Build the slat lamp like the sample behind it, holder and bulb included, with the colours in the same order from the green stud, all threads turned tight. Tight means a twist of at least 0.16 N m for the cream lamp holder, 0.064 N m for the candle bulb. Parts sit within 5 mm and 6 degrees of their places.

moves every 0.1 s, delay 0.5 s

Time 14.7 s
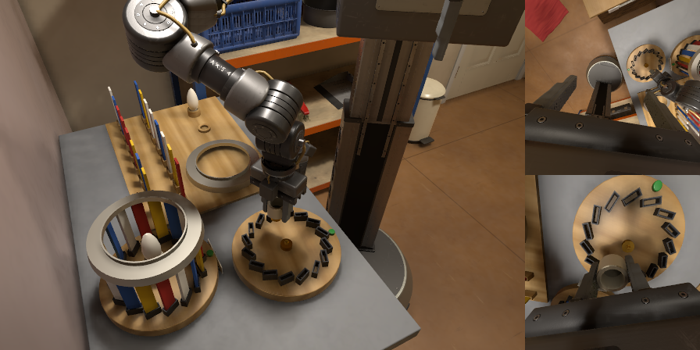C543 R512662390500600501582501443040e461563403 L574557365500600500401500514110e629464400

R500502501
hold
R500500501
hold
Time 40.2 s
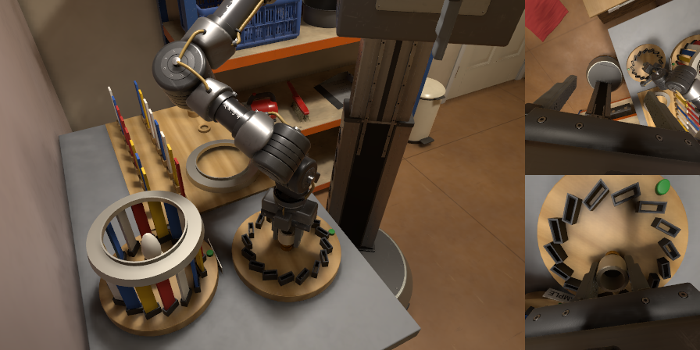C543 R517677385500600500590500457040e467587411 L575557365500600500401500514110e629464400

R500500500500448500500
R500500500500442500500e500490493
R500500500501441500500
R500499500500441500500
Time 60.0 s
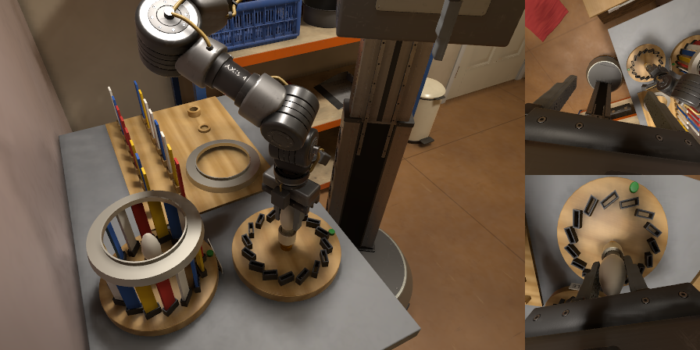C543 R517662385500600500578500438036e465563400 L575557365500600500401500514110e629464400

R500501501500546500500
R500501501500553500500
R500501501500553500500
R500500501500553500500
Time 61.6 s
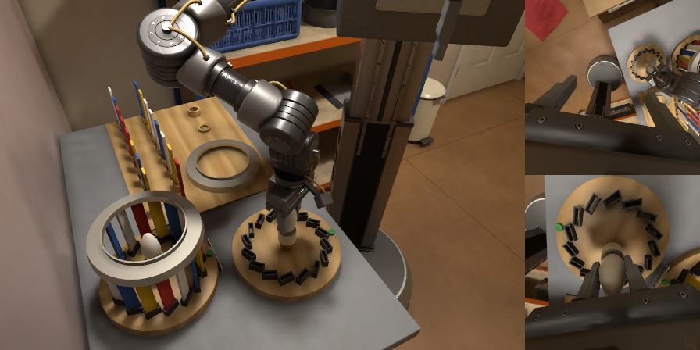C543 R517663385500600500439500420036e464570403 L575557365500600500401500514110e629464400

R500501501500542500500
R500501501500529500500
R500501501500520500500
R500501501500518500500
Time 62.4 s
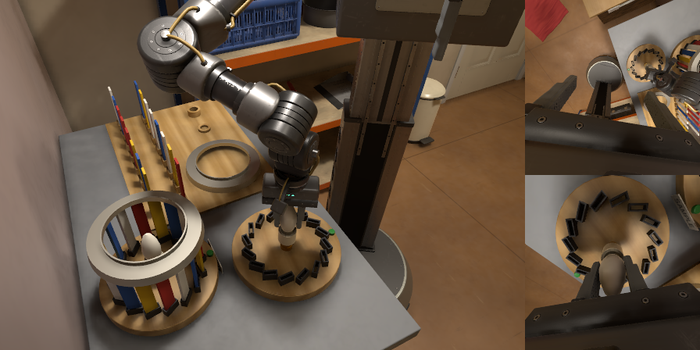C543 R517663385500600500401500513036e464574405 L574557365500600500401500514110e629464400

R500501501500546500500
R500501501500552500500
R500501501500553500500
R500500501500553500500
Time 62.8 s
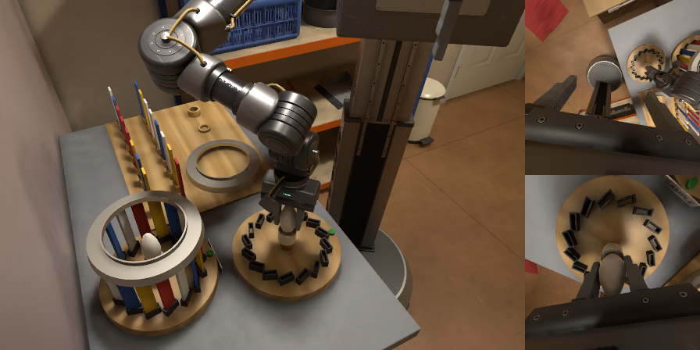C543 R517663385500600500407500538036e464575406 L575557365500600500401500514110e629464400

R501500501500553500500
R501501501500554500500
R501501501500554500500
R501501501500554500500
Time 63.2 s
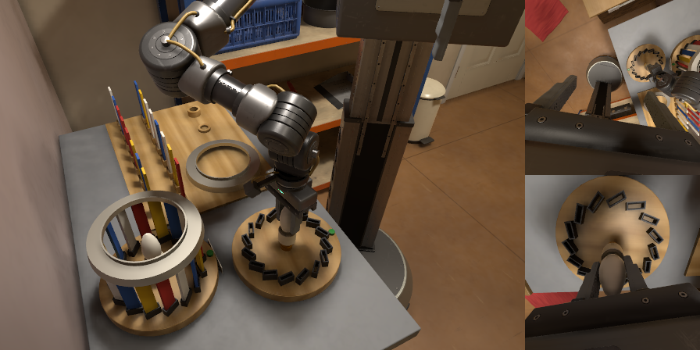C543 R517663385500600500449500586036e464578407 L574557365500600500401500514110e629464400

R501501501500554500500
R500501501500554500500
R500501501500554500500
R500500501500554500500
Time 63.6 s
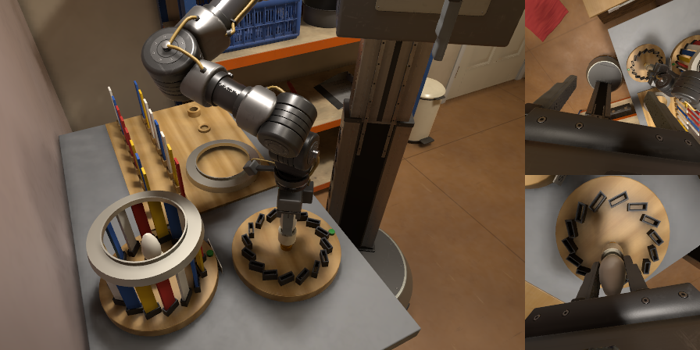C543 R517663385500600500521500598036e464580408 L574557365500600500401500514110e629464400

R500501501500554500500
R500501501500553500500
R500501501499537500500
R500500501500517500500
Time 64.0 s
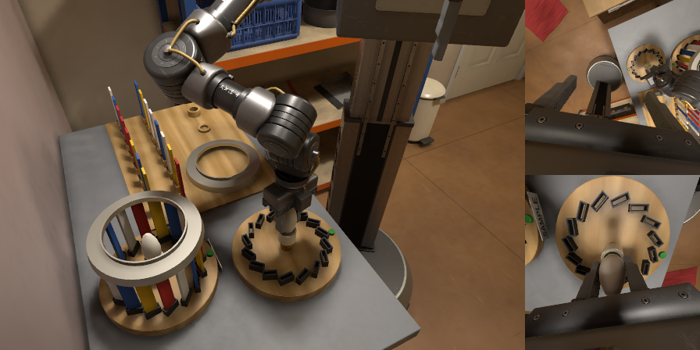C543 R517663385500600500582500557036e465582409 L574557365500600500401500514110e629464400

hold
hold
R500500501500500500511e500497498
Re500497498
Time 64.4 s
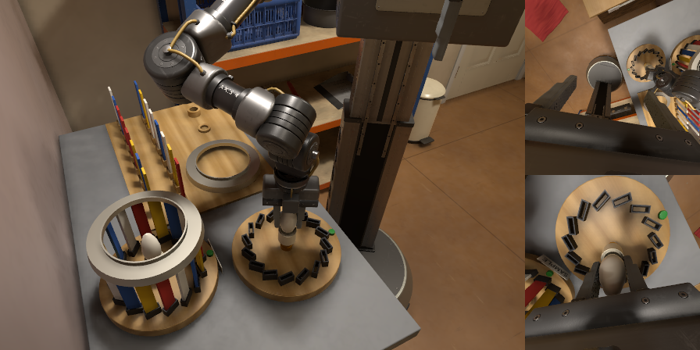C543 R517663385500600500599500487036e465583410 L574557365500600500401500514110e629464400

hold
hold
R500500500500498500500
R500500499500482500500e499485492
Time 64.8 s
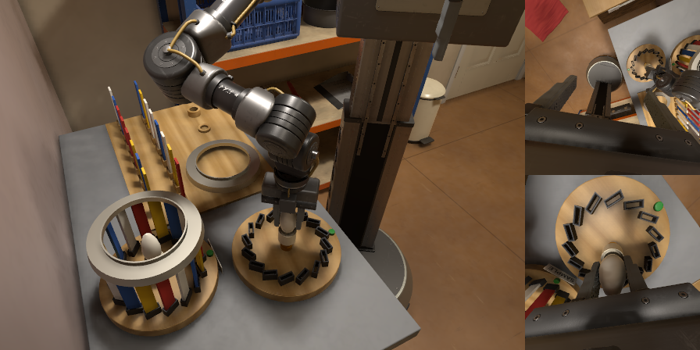C543 R517663385500600500598500480036e464583410 L574557365500600500401500514110e629464400

R501500499500462500500e499468482
R501499499500448500500e500460478
R500499500500445500500e502471484
R500499500500445500500
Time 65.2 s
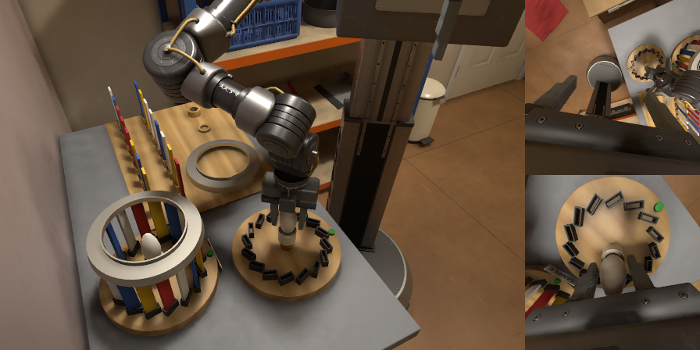C543 R517663385500600500598500480047e464582409 L574557365500600500401500514110e629464401

R500500500500445500500
R500500500500445500500
R499500500500445500500e502491495
R500500500500444500500
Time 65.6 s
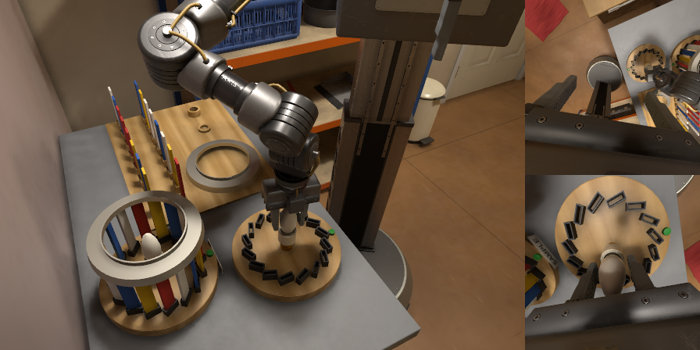C543 R517663385500600500594500533047e464572404 L574557365500600500401500514110e629464400

R500500499500445500500
R501500500500445500500
R500500500500445500500
R500499500500444500500
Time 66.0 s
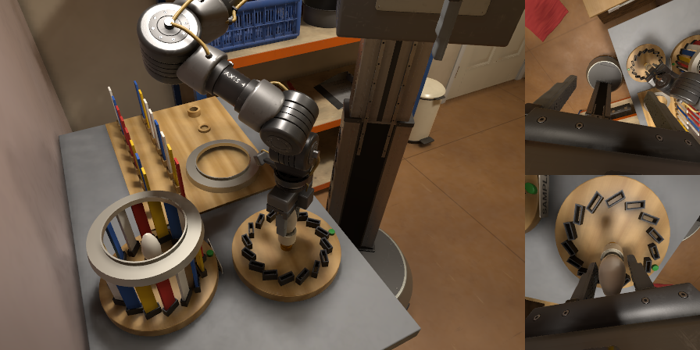C543 R517663385500600500545500590047e465568401 L574557365500600500401500514110e629464400

R500499500500444500500
R500500500500445500500
R500500500500445500500
R500500499500445500500
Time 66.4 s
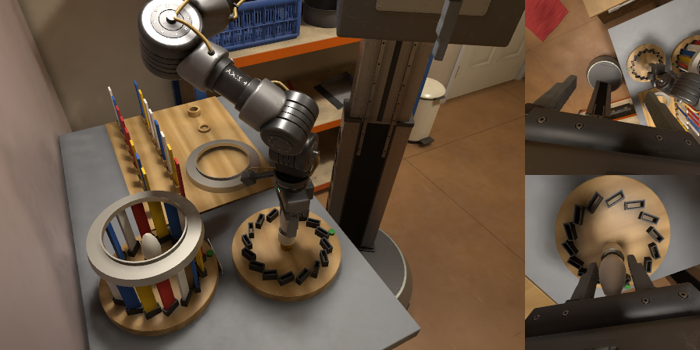C543 R517664385500600500469500595047e466565400 L575557365500600500401500514110e629464400

R500499499500446500500
R500500500500462500500
hold
R500500501500496500500
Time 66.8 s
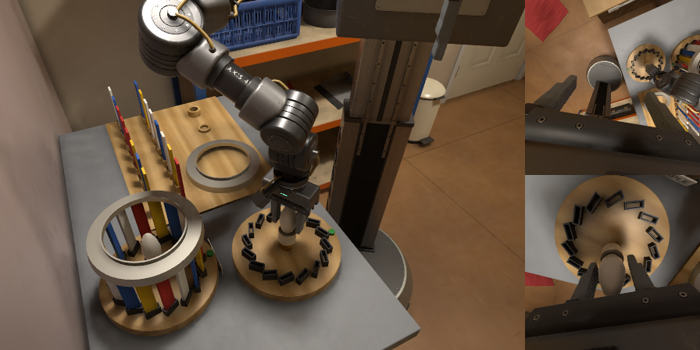C543 R517664385500600500411500546047e466563399 L574557365500600500401500514110e629464400

R500500500500500500485
hold
hold
hold
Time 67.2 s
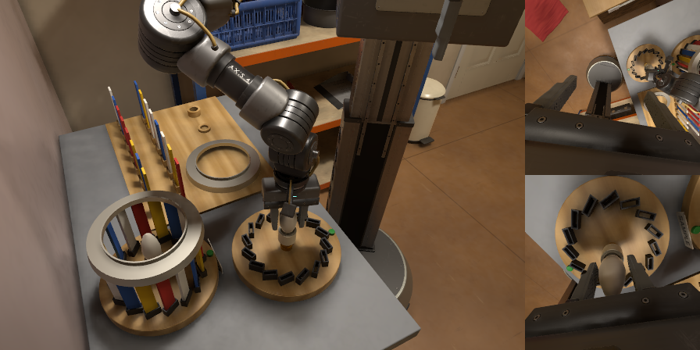C543 R517663385500600500401500486047e467561397 L574557365500600500401500514110e629464400

R499500500500502500500
R499500500500518500495e501498499
R500500500500539501500
R500500500500553501500
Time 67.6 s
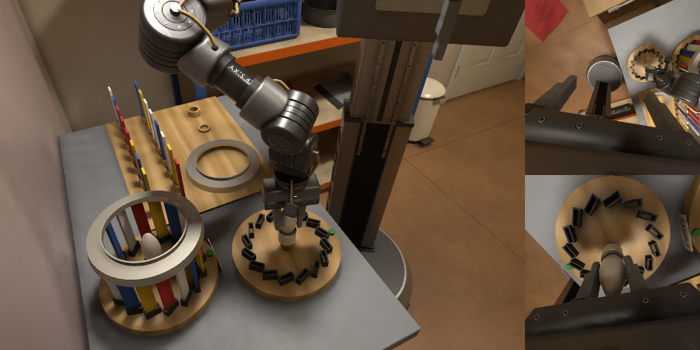C543 R517663385500600500401500485037e467561397 L574557365500600500401500514110e629464400

R500500500500557500500
R500500500500557500500
R500500500500556500500
R500500500500556500500e499506503
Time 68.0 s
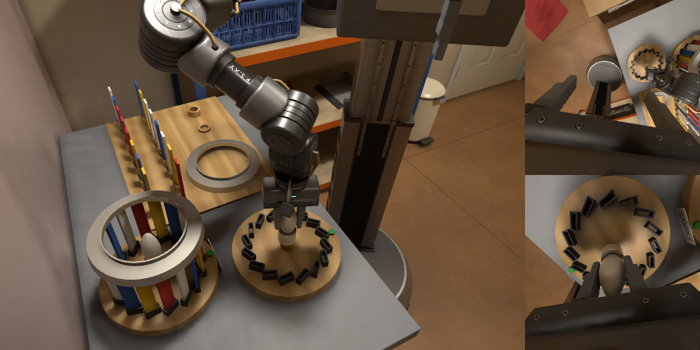C543 R517663385500600500400500500036e467560397 L575557365500600500401500514110e629464400

R500500500500556500500
R500500500500557500500
R501500500500557500500
R501500500500557500500
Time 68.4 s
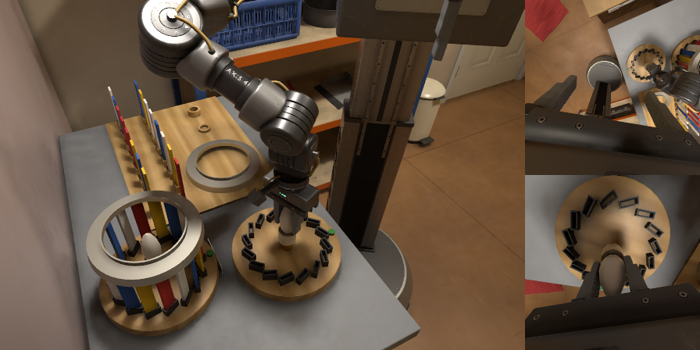C543 R517664385500600500430500571036e466564399 L574557365500600500401500514110e629464400

R501500499500557500500e499505503
R500500499500557500500
R500500499499557500500
R500500499499556500500
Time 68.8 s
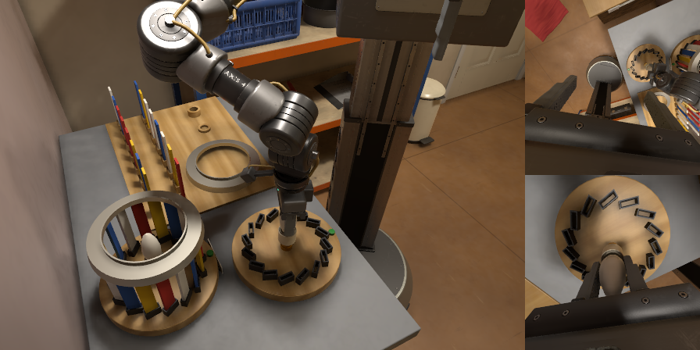C543 R517664385500600500501500600036e465567401 L574557365500600500401500514110e629464401

R500500499500556500500e500505502
R500500499500556500500
R500500499500555501500
R500500498500539501500
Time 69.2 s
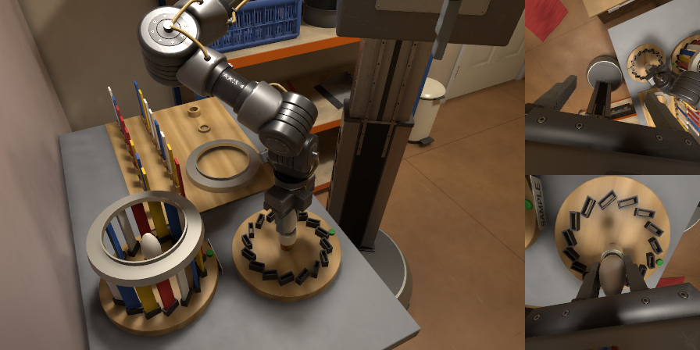C543 R517664385500600500573500569036e465569402 L574556365500600500401500514110e629464400

R499499499500518500500
hold
hold
R499499498499499501511
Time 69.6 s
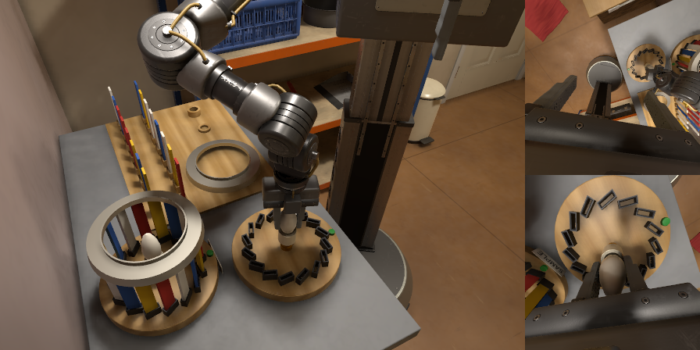C543 R517664385500600500600500497036e464572404 L574557365500600500401500514110e629464401

hold
hold
hold
R500501501501498500500
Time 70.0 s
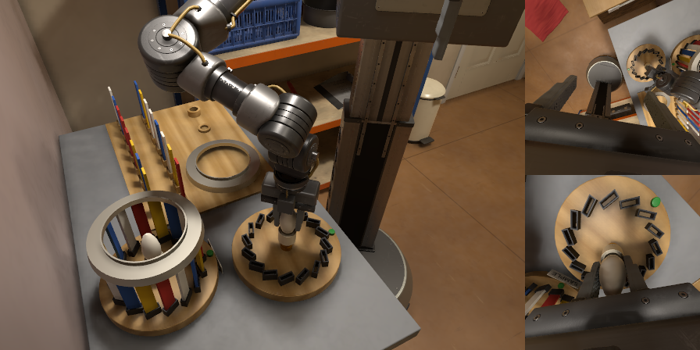C543 R517664385500600501596500471036e464574405 L575557365500600500401500514110e629464401

R501500501501482500500
R501500501500461500500e501494497
R501500500500447500500
R500500500500443500500
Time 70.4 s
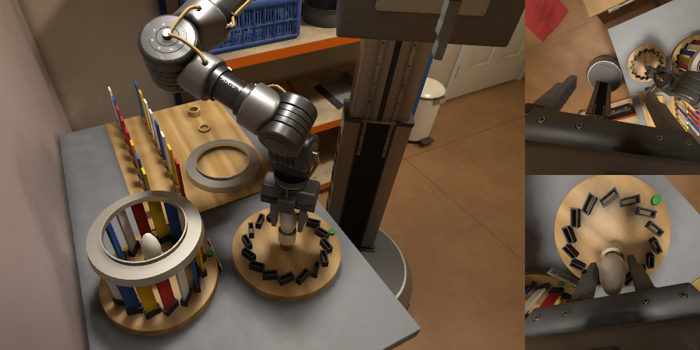C543 R517664384500600499596500472047e464574405 L574557365500600500401500514110e629464401

R500500500500442500500
R500500500500443500500e499491496
R500500500500443500500
R500499500500443500500
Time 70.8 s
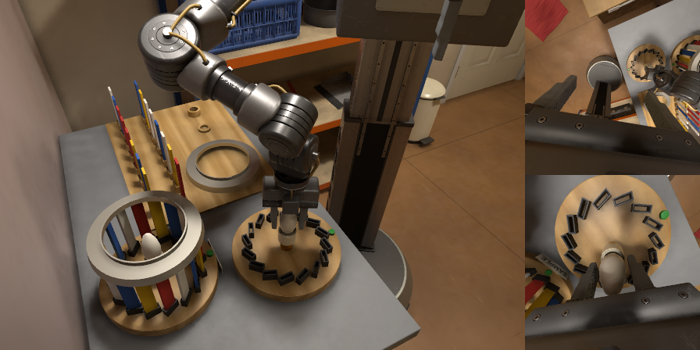C543 R517664385500600500600500506047e464573404 L574556365500600500401500514110e629464400

R500499501501442500500
R500499500500443500500e502491495
R500500499500444500500
R500500500500442500500
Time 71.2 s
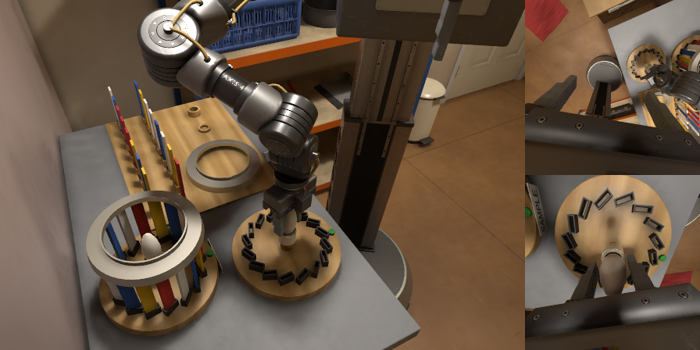C543 R517664385500600500565500576047e465570403 L574557365500600500401500514110e629464400

R500500500500442500500
R500500501500443500500e503492495
R500500500500443500500
R500499499500443500500
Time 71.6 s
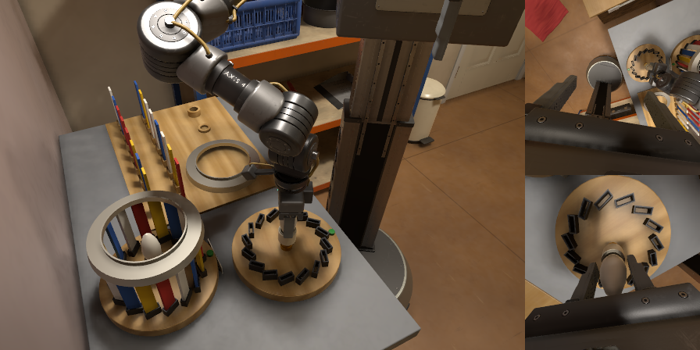C543 R517664385500600500491500600047e465567401 L574557365500600500401500514110e629464400

R500500500500443500500
R500500500500444500500e505491494
R500500500500461500500
R500499500500482500500
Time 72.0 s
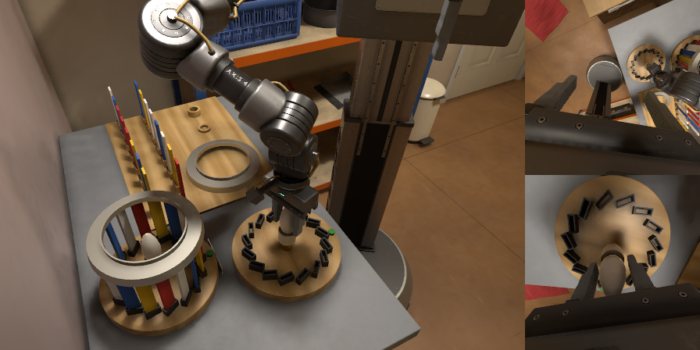C543 R517664385500600500422500562047e466564399 L574557365500600500401500514110e629464400

R500500500500496500500
R500500501500500500485
hold
hold
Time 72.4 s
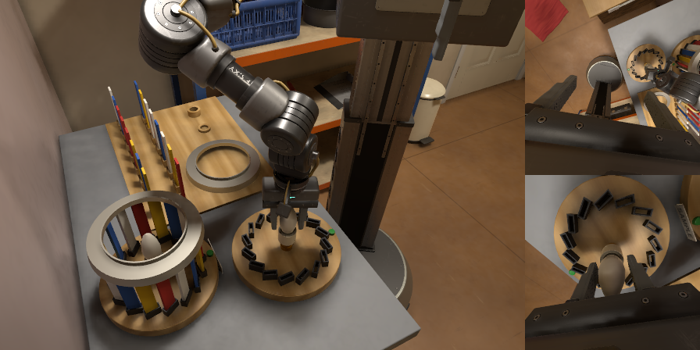C543 R517664385500600500401500490047e467561397 L574557365500600500401500514110e629464400

hold
R499500500500501500500
R499500500500517500500
R499500500500537500500
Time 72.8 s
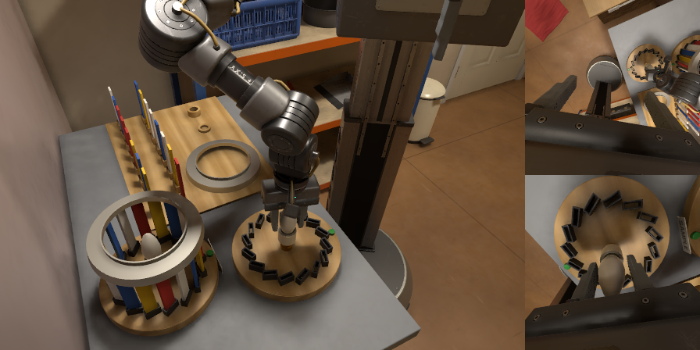C543 R517664385500600500402500482039e467560397 L574557365500600500401500514110e629464400

R499500500500549500500
R499500500500553500500
R499500500500553500500e499506503
R500500500500554500500
R500500499500553500500
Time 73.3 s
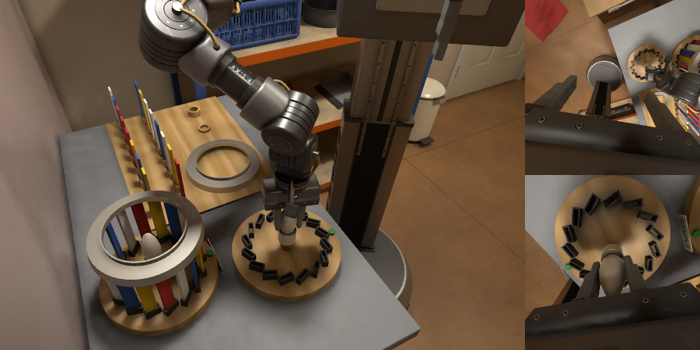C543 R517664385500600500401500490036e467560397 L575557365500600500401500514110e629464400

R500500499500553500500
R500500499500552500500
R500500499500553500500e499505503
R500500499499553500500
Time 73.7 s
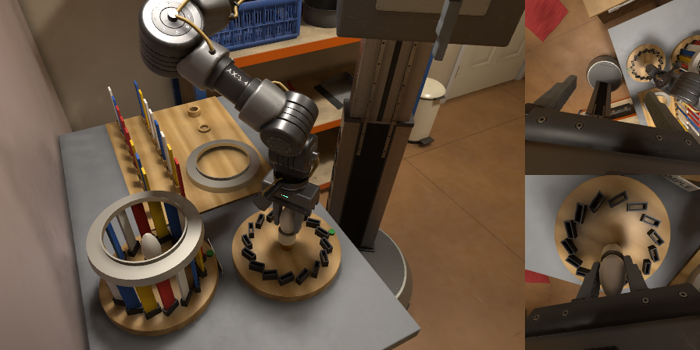C543 R517664385500600500418500557036e466564399 L575557365500600500401500514110e629464400

R500500499499553500500
R500500499500551500500
R500500499500548500500
R500500499499541500500e501503501
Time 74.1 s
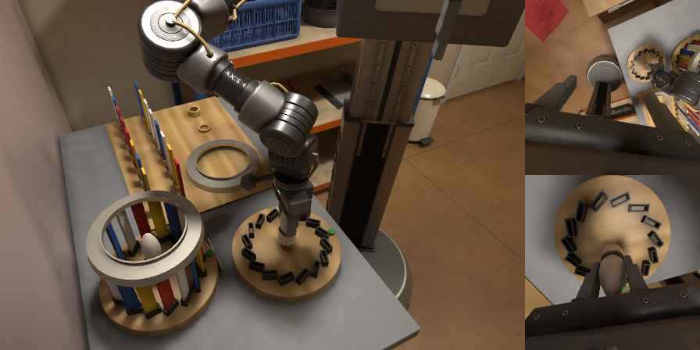C543 R517664385500600500478500598036e465567401 L574557365500600500401500514110e629464401

R500500498499536500500
R500500498499530500500
R500500498500525500500
R499500498500520500500
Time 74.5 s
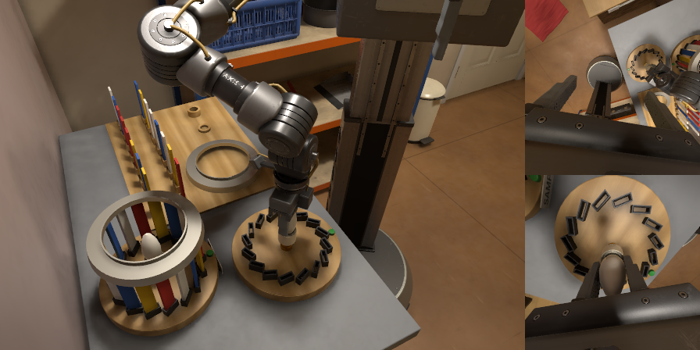C543 R517664385500600501550499587036e465569402 L575557365500600500401500514110e629464400

R499500498500517501500
R499500498499514501500
R499500498499511500500
R499500498499509500500
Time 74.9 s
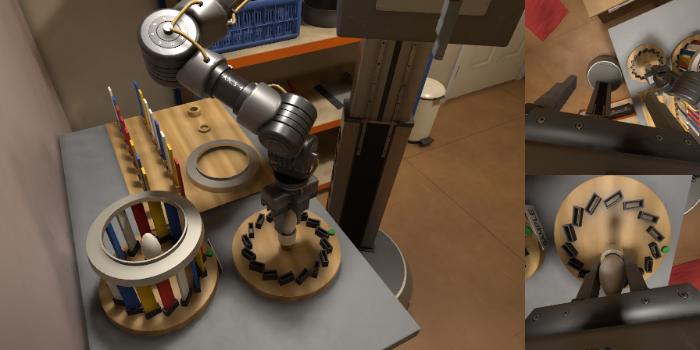C543 R517664385500600500586500551036e464571403 L575557365500600500401500514110e629464400

R499500498500507501500
hold
hold
R500500500500500500500
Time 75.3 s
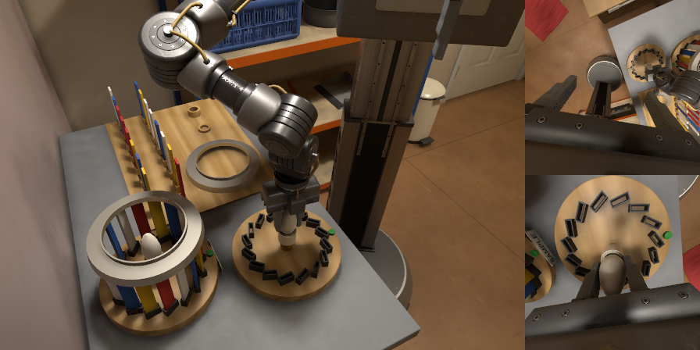C543 R517664385500600501596500528036e464572404 L575556365500600500401500514110e629464401

hold
hold
hold
hold
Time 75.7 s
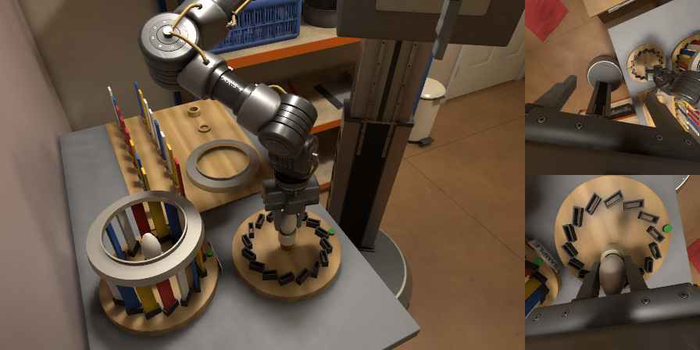C543 R517664385500600501598500518036e464573404 L575556365500600500401500514110e629464401

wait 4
R500500500500500500524
hold
hold
hold
R500496500
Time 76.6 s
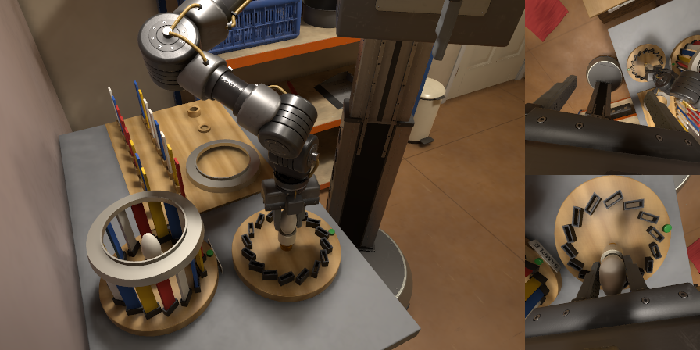C543 R517664385500600501598500518036e464573404 L575557365500600500401500514110e629464400

R500487499499500500500e499484494
R500476498e498472490
R500465499e499460487
R499459500500500500460e498453488
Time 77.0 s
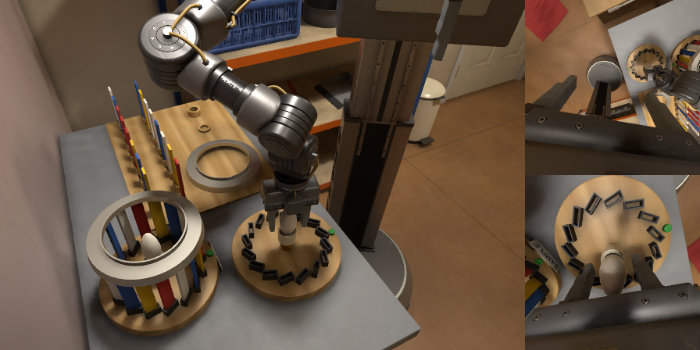C543 R517664385500600501598500518060e464573404 L574557365500600500401500514110e629464400

R496457502500499500500e496450492
R487461509501498500500e488459504
R473464517501497500500e475467520
R459470524501495500500e464468533
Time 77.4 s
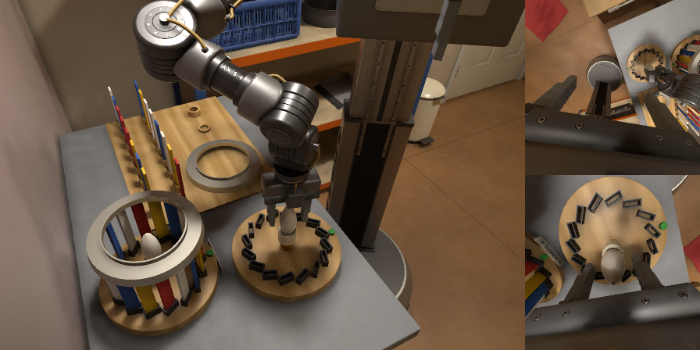C543 R517658384500600500598500518060e464567402 L574557365500600500401500514110e629464400

R448476530500494500500e459472547
R443482534500493500500
R441488536500492500500
R441494535501491500500
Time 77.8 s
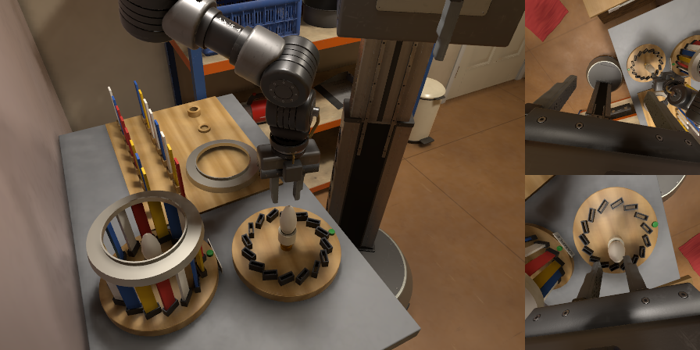C543 R513641386500600500598500520028e461548400 L575557365500600500401500514110e629464400

R441500535501491501500
R441507535500492501500
R443514534500493501500
R446520532500494500500
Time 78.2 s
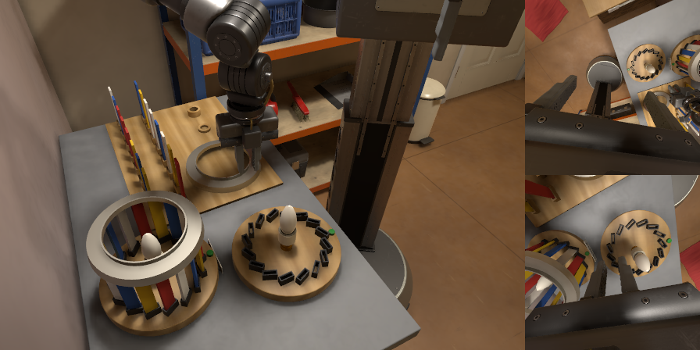C543 R492632399500600500596500528020e445538418 L574557365500600500401500514110e629464400

R453526527500495500500
R465528521500496501500
R480526511
R491520504
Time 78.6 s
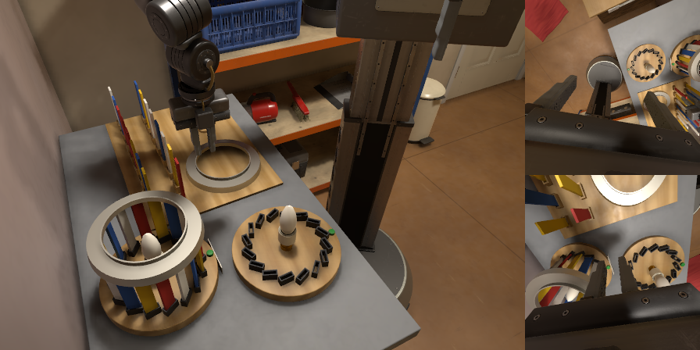C543 R469633413500600500592500539020e432540450 L574557365500600500401500514110e629464400

R498510500
hold
hold
hold
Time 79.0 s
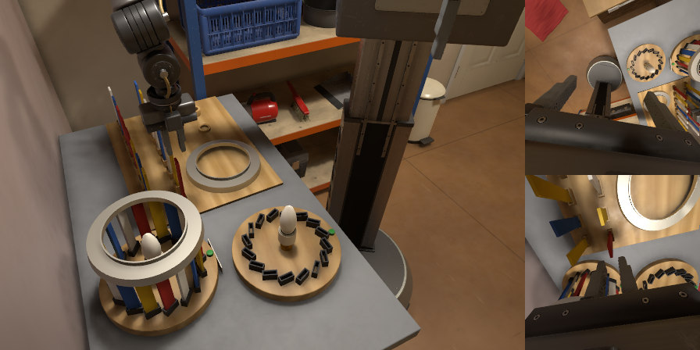C543 R451643423500600500589500545020e429544471 L574556365500600500401500514110e629464400

hold
hold
hold
R501500499
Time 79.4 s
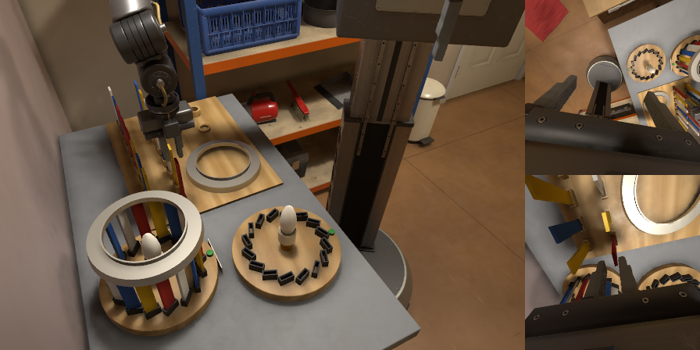C543 R450647424500600500589500545020e430545471 L574557365500600500401500514110e629464401

hold
hold
hold
R502508501
